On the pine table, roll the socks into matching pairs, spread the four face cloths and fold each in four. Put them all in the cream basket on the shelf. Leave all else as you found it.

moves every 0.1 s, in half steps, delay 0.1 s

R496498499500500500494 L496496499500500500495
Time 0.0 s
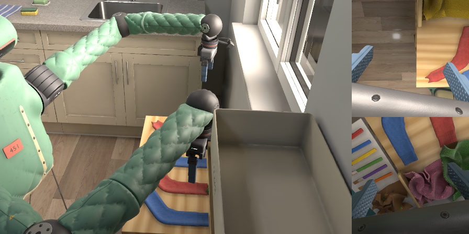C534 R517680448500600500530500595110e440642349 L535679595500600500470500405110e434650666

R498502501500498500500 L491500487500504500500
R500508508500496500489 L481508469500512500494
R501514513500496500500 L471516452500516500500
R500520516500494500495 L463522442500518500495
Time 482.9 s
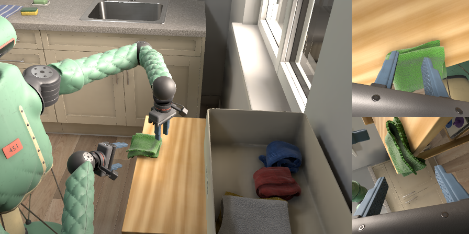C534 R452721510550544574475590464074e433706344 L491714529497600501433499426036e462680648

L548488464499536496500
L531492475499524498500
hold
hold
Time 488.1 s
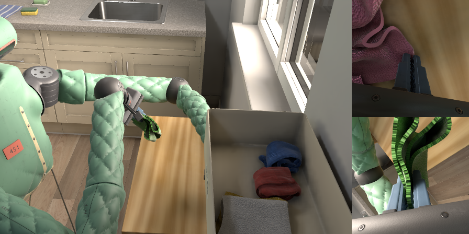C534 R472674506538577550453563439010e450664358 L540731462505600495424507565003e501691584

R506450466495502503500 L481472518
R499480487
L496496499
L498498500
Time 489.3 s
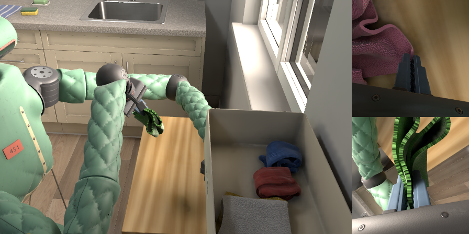C534 R475664499537580547451560437010e446656354 L537727466505600495424507565003e500689588

hold
hold
hold
hold
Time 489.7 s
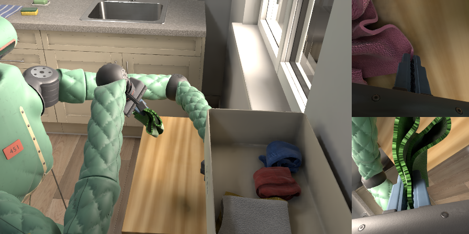C534 R475664499537580547451560437010e446656354 L537727466505600495424507565003e500689588

hold
hold
hold
hold
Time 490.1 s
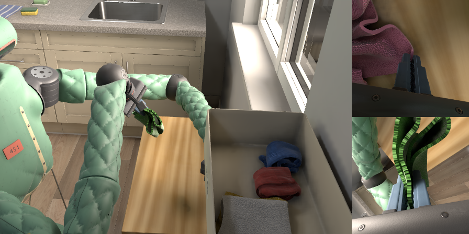C534 R475664499537580547451560437010e446656354 L537727466505600495424507565003e500689588

hold
R504464474495502503500 L490478516502504500500
R510430451493504504500 L481462535502508500500
R513412439492504506500 L478452546502508500500
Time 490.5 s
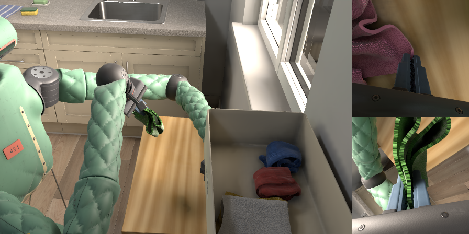C534 R475662497537581547450559437010e446654353 L537726467504600496425506565003e500689589

R513416439492504506500 L478456548502508500500
R515418440492504506500 L483462552502510500500
R516420442493504504500 L485468554501512502500
R516422444495502505500 L486474556501512502500
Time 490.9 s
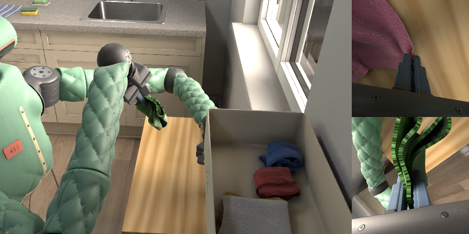C534 R479644485535584542446554436010e440645348 L533717477504600497429505570003e497685598

R513420446497502503500 L489478561502514500500
R511416445 L491482564502516500500e475492552
R511416447498502501500 L493486562500514502500e476490548
R513414446498504501500 L493488564500514502500
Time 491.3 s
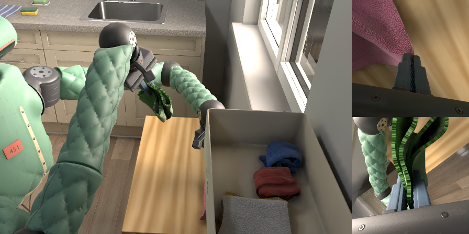C534 R482628474534585540445552435010e435638344 L531713490503600497436504577003e492683609

R513420448 L491492564502514500500
R513414446498502501500 L493490564502514500500
R511422445498504501500 L491492562502512500500
R513422446498504501500 L489494563502510500500
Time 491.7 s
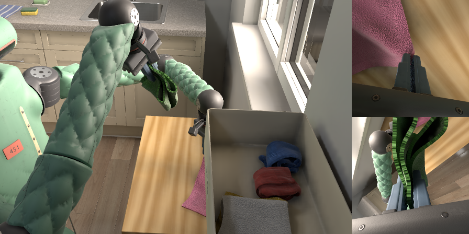C534 R486611462534586539443551436010e431631342 L530711503502600497445504583003e485681621

R514426444 L486498565
R514430442498502501500 L485502562500504500500
R517438440 L485502562
R519442437498504501500 L483502562500502500500
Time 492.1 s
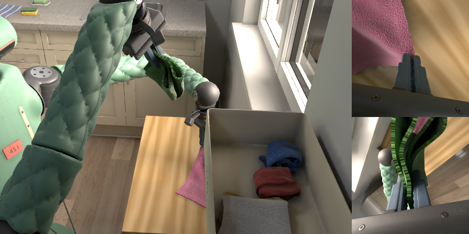C534 R489596451534586537442550436010e427624341 L528712517502600497449503586003e477680632

R520448433 L481502561500502500500e461494542
R524452428498502501500 L481504561500504500500e459492543
R525456422e469472484 L479504561e457492543
R531460415498502501500e466470486 L475506560
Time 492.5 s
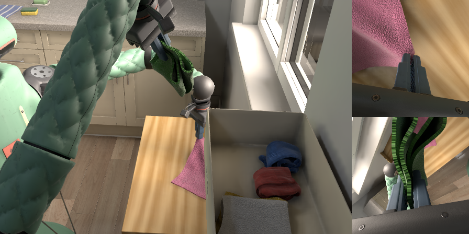C534 R494585438534587536441550436010e424621339 L524713530502600497451504587003e468678643

R531460415498502501500e481480493 L474504555502500500500
R521478447e501498502 L482502533
hold
L498498500
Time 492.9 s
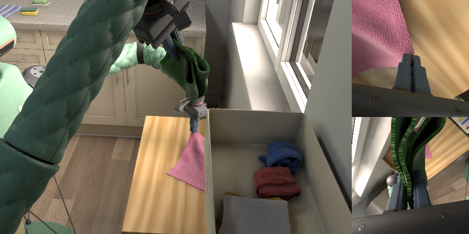C534 R500578422533587536440549436010e418616337 L520714541502600497451503587003e458677651

L498496500
hold
hold
R494498499
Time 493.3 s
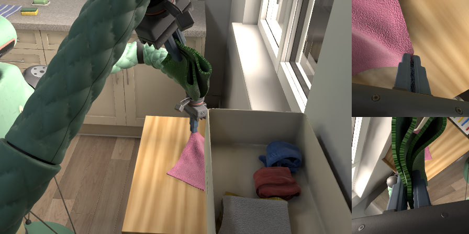C534 R501578422533587535440549436010e418616337 L520714541501600498451503587003e458677651

R494498499
R494498499
hold
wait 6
R516484461e490488500 L485500521500496500500
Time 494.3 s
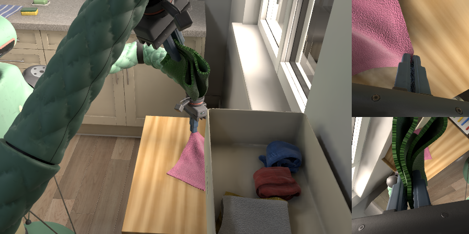C534 R500578423533587535440549436010e418616337 L520714541501600498451503587003e458677651

R533472422497502503500e480474499 L471504544500494500500
R540468403e487480503 L460506554500492500500
R544474406e492476508 L459508552502492500500
R547482409498500501500e491474510 L457510549502494500500
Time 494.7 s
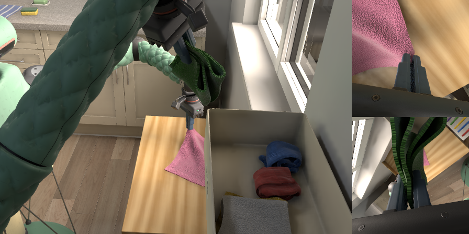C534 R506574411532588535440548436010e414611336 L515716548501600498448503585003e451675657

R546488414e501482513 L458508547502494500500
R547496419498500501500 L456510547501492502500
R550502420 L454510546500492502500
R552508422495500503500 L453512542500492500500
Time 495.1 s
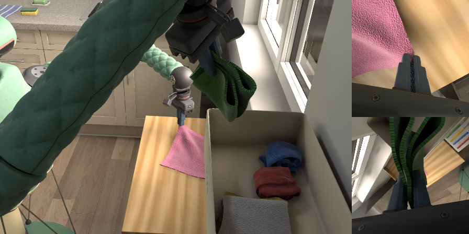C534 R518572391531588535440547435010e413608338 L506719560501600499443501582003e435672667

R554514421 L449512541502492500500
R555514425498498501500 L447512539502492500500
R555518425498498501500 L445512538501492502500
R549516434 L448512537501492502500
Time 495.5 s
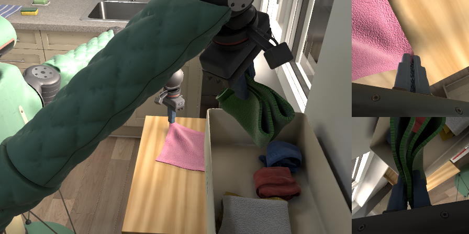C534 R529574376530589534440546434010e417608341 L497722567501600499439501579003e425669672

R544516439496500501500 L448514535500490500500
R537512451496500501500 L446514536500488500500
R525508465496498501500 L449512533502488500500
R511502480 L466506521
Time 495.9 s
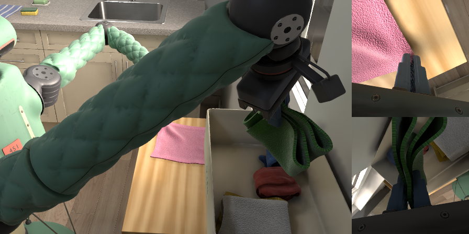C534 R539578364529590534440544433010e423607348 L486725575500600500433500574003e410664677

R502500492498500501500
hold
hold
hold
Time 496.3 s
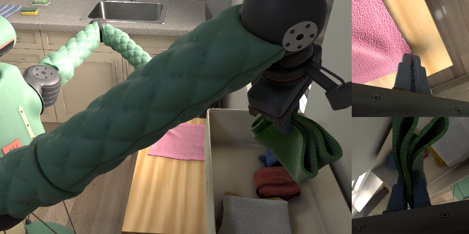C534 R541579361529590533440544433010e425606350 L482726578500600500431500572003e406662678

L496496499
hold
R495498497
hold
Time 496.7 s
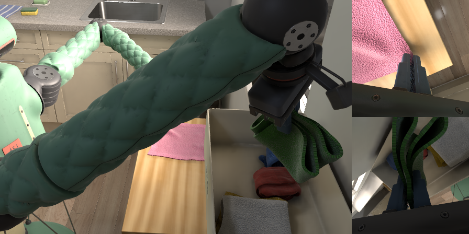C534 R541579362529590533440543432010e425606350 L482726578500600500431500572003e406662678

hold
hold
hold
hold
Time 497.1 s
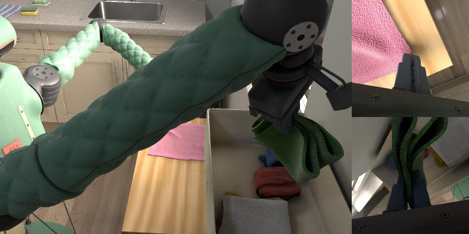C534 R541579361529590533440544432010e425606350 L482726578500600500431500572003e406662678

hold
hold
hold
hold
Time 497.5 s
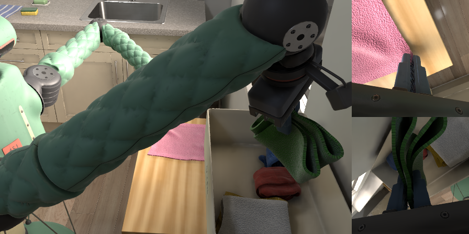C534 R541579361529590533440543432010e425606350 L482726578500600500431500572003e406662678

hold
hold
hold
hold
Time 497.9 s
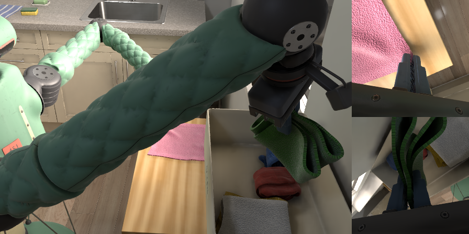C534 R541579361529590533440543432010e425606350 L482726578500600500431500572003e406662678

hold
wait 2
R496500499 L498498500
R495510505500498500500 L496502501
R494522509500496500500 L493508504
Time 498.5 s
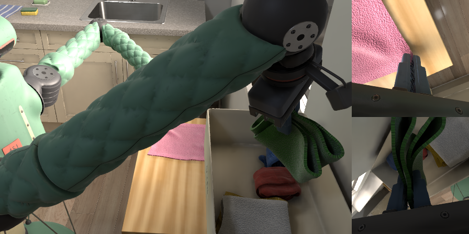C534 R541579361529590533440543432010e425606350 L482726578500600500431500572003e406662678

R494528509500494502500 L491510504
R494528509 L491508504500500500509
R495528511498496501500
R493528511498496500500 L495498503500498500521
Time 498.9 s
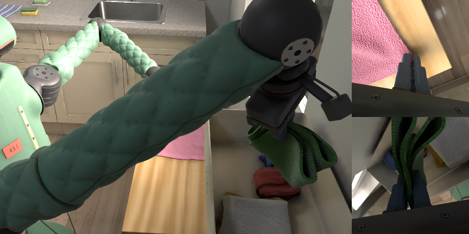C534 R541584364527590534442544431010e424610346 L481729579500600500431500572003e404662678

R492528508500494500500 L496494501
R491528504500494500500 L498492500500500500512
R491530502 L498488500
R490528498 L498486500
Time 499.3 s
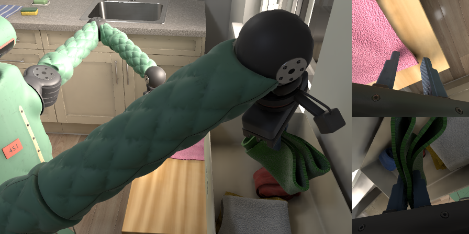C534 R540591366527590535445544429010e423615342 L480729579500600500431500572036e403661678

R487526493 L500472498500492502500
R484524490500498500500 L505458497501484504500
R480520483 L511450497501482504500
R478516480500498500500 L518454494501480504500
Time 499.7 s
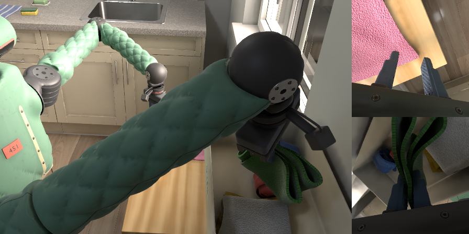C534 R538597365527590535445544429010e420620337 L481723579498600500427499568036e404662678

R477512478500498500500 L529470493501478502500
R479514476500498498500 L543484492501476502500
R481514477 L558492489502474500500
R483516477500500500500 L569494488502476500500
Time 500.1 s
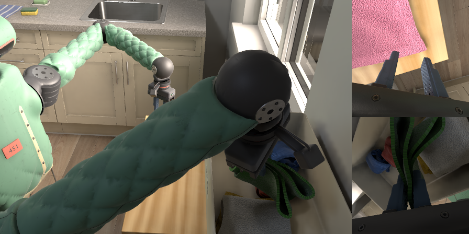C534 R534601361527589536446545429010e416624331 L487717578496600500417496556036e411664676

R489508487 L546496491502484500500
L517496496
hold
L496496501
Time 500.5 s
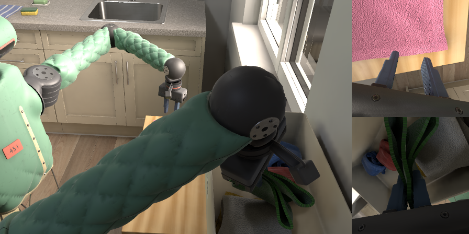C534 R533603358527589536446545429010e414626329 L497717576495600501411495545036e420667674

hold
hold
R499502496 L500498498
R501502496
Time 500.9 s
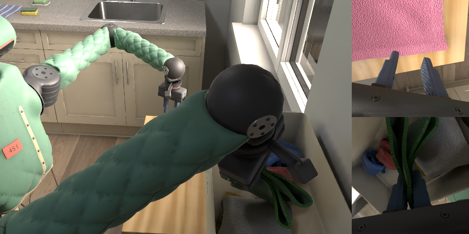C534 R532603358527589536446545429010e414626329 L497717576495600501411495545036e420667674

L498498500
hold
hold
hold
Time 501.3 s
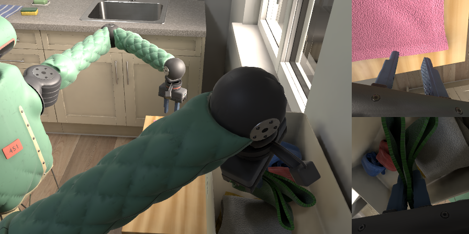C534 R533604358527589536446545429010e414626329 L497717576495600501411495545036e420667674

hold
R492508490500498498500 L541496491500490500500
R488520481 L581494487502480500497
R490530475 L601496481501474502500e595530457
R490532483500500500500 L599496481502474500500e589524456
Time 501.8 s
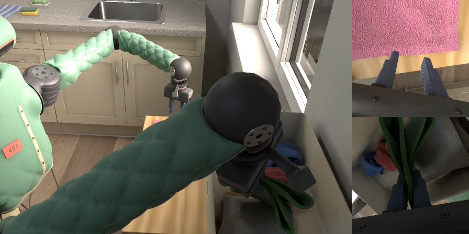C534 R532605356528589537447546429010e412628327 L506717575495600501408495539036e427670671

R487528486500500500500 L594496484502474500500
R486528488 L581496487502474499500
R486528490 L566494489502472499500
R488530489 L549496491502476500500
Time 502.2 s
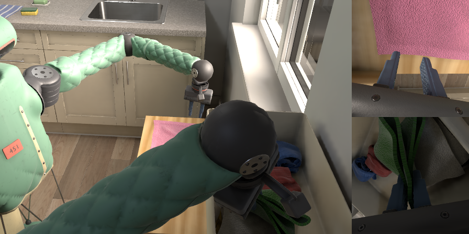C534 R531613353528589537446546429010e409632323 L526717572493600501402493521033e442674663

R492518492 L526496494500484500500
L509496498
hold
hold
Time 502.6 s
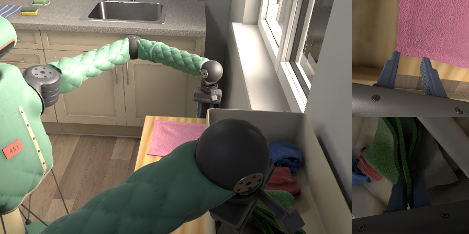C534 R530617352528589537446547430010e407635321 L533717571493600500401493509033e447676660

hold
hold
hold
L497496497
R496498499
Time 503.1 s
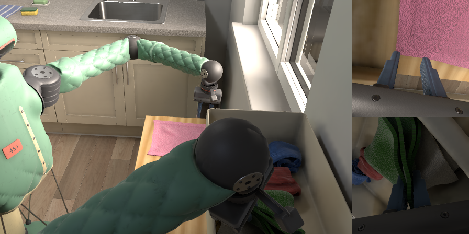C534 R530617352528589537446546430010e407635321 L533717571493600500401493509033e447676659

hold
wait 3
R497496497500500500512
R495494497500500500525
R493490496
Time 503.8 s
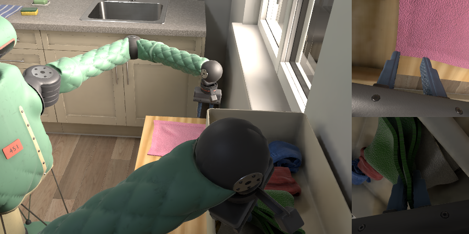C534 R530617352528588537446547430010e407635321 L533717571493600500401493509033e447676659

R493488494500500500528
R494484492
R492478490500500498504
R487468486
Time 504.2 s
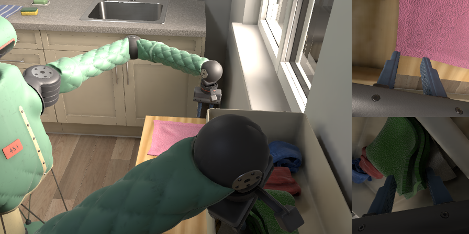C534 R529615351528588537446547430050e407634321 L533717571493600500401493509033e447676659

R483458484
R480450481
R480446481498500501500
R481440502492504508500
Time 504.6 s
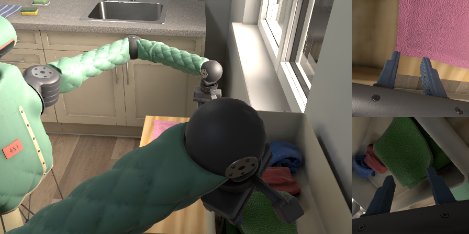C534 R526606347529588537446547430050e406630322 L533717571493600500401493509033e447676659

R483436529485510513500e518426544
R482438549480514516500e509406549
R479444553480514516500e502408550
R484464533487510509500e508442537
